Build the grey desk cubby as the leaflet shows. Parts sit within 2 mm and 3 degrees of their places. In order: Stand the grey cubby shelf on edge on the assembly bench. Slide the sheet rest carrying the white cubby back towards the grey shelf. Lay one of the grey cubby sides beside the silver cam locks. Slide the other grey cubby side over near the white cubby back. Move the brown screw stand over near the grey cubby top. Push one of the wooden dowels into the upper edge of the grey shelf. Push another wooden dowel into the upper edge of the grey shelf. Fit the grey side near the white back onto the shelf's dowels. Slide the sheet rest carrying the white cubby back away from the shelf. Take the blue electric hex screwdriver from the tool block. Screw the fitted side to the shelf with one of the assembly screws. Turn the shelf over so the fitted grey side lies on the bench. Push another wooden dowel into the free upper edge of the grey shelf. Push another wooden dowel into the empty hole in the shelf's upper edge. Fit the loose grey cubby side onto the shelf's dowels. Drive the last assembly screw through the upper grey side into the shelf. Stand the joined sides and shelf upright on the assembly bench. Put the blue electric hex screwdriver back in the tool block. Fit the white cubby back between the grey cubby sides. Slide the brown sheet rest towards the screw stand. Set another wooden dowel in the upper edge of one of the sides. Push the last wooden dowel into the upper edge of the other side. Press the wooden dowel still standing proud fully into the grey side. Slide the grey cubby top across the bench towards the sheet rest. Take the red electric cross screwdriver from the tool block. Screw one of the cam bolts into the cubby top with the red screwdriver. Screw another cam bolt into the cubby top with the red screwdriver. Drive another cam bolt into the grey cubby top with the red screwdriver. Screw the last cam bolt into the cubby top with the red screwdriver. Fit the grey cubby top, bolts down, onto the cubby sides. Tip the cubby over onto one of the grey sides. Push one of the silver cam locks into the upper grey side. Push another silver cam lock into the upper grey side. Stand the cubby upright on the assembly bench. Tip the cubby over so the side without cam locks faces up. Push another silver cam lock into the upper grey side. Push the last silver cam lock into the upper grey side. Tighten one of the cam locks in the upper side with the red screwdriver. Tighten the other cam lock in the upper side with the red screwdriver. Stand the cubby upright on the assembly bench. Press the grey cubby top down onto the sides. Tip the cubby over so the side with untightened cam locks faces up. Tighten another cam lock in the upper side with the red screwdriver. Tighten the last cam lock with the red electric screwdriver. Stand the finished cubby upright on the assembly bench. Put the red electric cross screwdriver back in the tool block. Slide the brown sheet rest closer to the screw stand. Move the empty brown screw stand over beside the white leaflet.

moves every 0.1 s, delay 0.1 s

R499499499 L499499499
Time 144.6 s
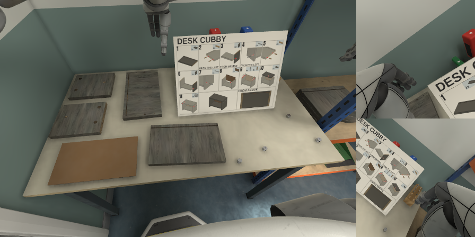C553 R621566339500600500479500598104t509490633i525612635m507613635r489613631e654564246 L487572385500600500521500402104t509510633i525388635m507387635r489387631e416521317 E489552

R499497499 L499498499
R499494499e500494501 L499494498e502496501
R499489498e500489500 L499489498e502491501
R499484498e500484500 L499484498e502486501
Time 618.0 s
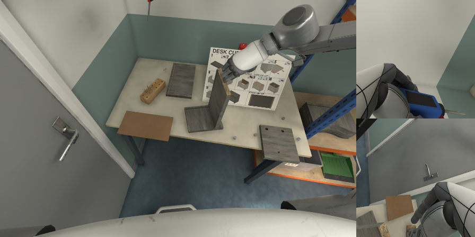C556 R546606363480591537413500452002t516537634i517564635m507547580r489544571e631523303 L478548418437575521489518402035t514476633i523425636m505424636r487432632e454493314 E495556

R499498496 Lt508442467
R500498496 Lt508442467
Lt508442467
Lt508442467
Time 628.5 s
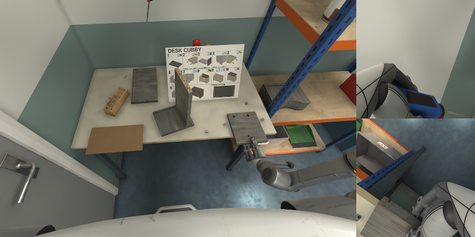C556 R593692343491500600500600500011t516535634i525562636m506563635r489563632e634592286 L478548418437575521489518402035t514476633i523425636m506425636r487433631e454493315 E495556

Rt509555464 Lt506442468
Rt509554464 Lt506442468
Rt509554464i493464479 Lt506442468
Rt509554464 Lt506442468
Rt509554464 Lt506442468
Rt509554464 Lt506442468r501506498
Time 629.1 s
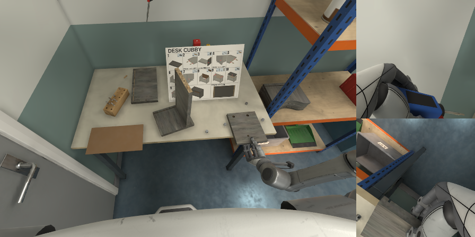C556 R593692343491500600500600500011t516535634i525562636m506563635r489563632e634592286 L478548418437575521489518402035t514476633i523425636m506425636r487433631e454493315 E495556

Rt509554464 Lt506442468
R499498499t509554464i493463479m499482491 Lt506442468
Rt508554464 Lt506442468
Rt508554464 Lt506442468
Rt508554464r500489495 Lt506442468
R499494499501500501500t508554464i493463478 Lt506442468
R499487499503500501500t508554464 Lt506442468
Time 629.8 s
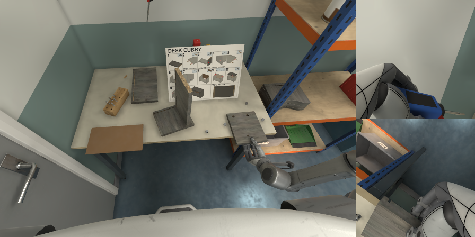C556 R593692343491500600500600500011t516535634i525562636m506563635r489563632e634592286 L478548418437575521489518402035t514476633i523425636m506425636r487433631e454493315 E495556

R499482499505500501500t508554464r500490496 Lt506442468
R500481499506500500500t508555464m500483491r500491497 Lt506442468
R500484499505500500500t508555463r500492497 Lt506442468
R499491498t508555463 Lt506442468
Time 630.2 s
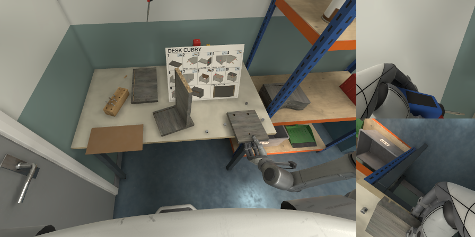C556 R593686343491496599500600504011t516535634i525562636m506562635r488561631e636589285 L478548418437575521489518402035t514476633i523425636m506425636r487433631e454493315 E495556

Rt508555464 Lt506442468
R499498499t508555464m498484492 Lt506442468
Rt508555464 Lt506442468
R499491499502499500500t508555464 Lt506442468
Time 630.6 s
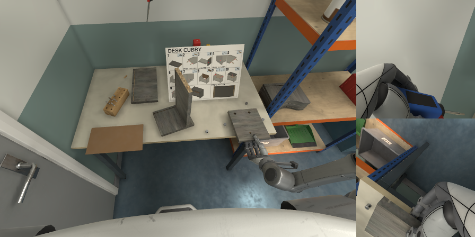C556 R593684343491494599499600506011t516535634i525562636m507562635r488562631e637589284 L478548418437575521489518402035t514476633i523425636m506425636r487433631e454493315 E495556

R497477498503497500500t508555463r501492497e505486503 Lt506442468
R496464498504496499500t508555463 Lt505442468
R495458499505495499500t508555463 Lt505442468
R495456499505495499500t508555464 Lt505442468
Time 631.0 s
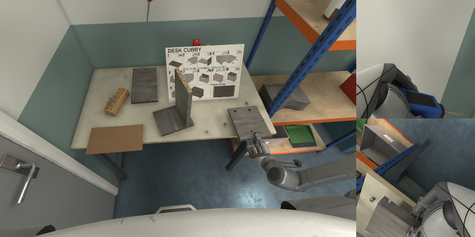C556 R592677342488492599500600508011t516535634i525562636m505562635r489561631e639583285 L478548418437575521489518402035t514476633i523425636m506425636r487433631e454493315 E495556

R495454499506495499500t508555464 Lt505442468
R495454498506495499500t508555464e510469497 Lt505442468
R495454498505495499500t508555464 Lt505442468
R495455499505495499500t508555464i493463478 Lt505442468
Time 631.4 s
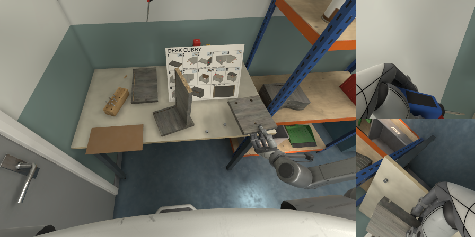C556 R590659342481487597500599513011t516535634i525562636m505562635r489561631e644571282 L478548418437575521489518402035t514476633i523425636m506425636r487433631e454493315 E495556

R495455498505495499500t507555464 Lt505442468
R494455500505494499500t507555464 Lt505442468
R491456504504493498500t507555464 Lt505442468
R487460510503491498500t507555464 Lt505442468
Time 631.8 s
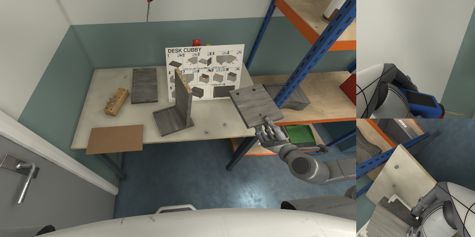C556 R588641342473483595501598518011t516534634i525562636m505562635r489561631e648557278 L478548418437575521489518402035t514476633i523425636m506425636r487433631e454493315 E495556

R482463517502489497500t507555464 Lt505442468
R479465521501487496500t507555464 Lt505442468
R478466522500487495500t507555464 Lt505442468
R479466522500487495500t507555464e497476503 Lt505442468
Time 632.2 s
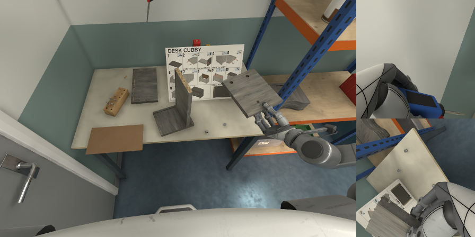C556 R581626348459484590503598519011t516534634i525562636m505562635r489561631e649546275 L478548418437575521489518402035t514476633i523425636m506425636r487433631e454493315 E495556

R479466521500487496500t507555464 Lt505442468
R478466521500487496500t507555463 Lt505442468m500522491
R478466522500488496500t507555463 Lt505442468
R478466522501488495500t507555464 Lt505442468
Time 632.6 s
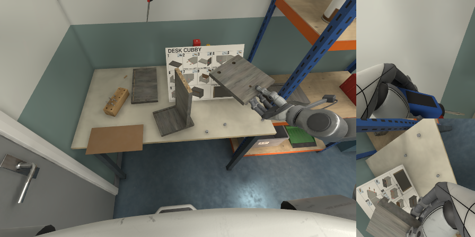C556 R572613357442489581506598518011t516534634i525562636m505562635r489561631e649536275 L478548418437575521489518402035t514476633i523425636m506425636r487433631e454493315 E495556

R478466522501488495500t507555464i493462477 Lt505442468
R478466522500487496500t507555464 Lt505442468
R477465522500487496500t507555464 Lt505442468
R477465522500488496500t506555464r500493497 Lt505442468
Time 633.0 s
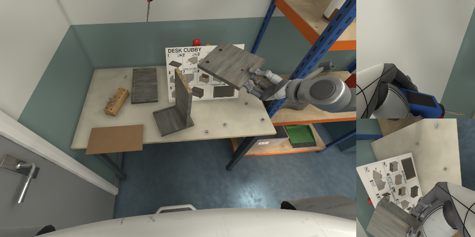C556 R563600366428494569510598519011t516534634i525562636m505562635r489561631e647531277 L478548418437575521489518402035t514476633i523425636m506425636r487433631e454493315 E495556

R475466522500488496500t506555464 Lt505442468
R474472520499487497500t506555464 Lt505442468
R472484516498485498500t506555464 Lt504442468
R471497511498483500500t506555464 Lt504442468
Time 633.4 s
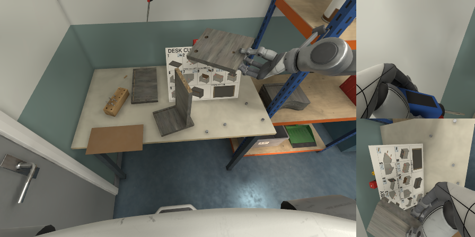C556 R554588376417500555513597519011t516534634i525562636m505562635r489561631e644529283 L478548418437575521489518402035t514476633i523425636m506425636r487433631e454493315 E495556

R471508507498482503500t506555464 Lt504442468
R471514505497481504500t506555464r500494498 Lt504442468
R470516504497481503500t506555464e484533531 Lt504442468r502506498
R469516505497482503500t506555464m501485493 Lt504442468
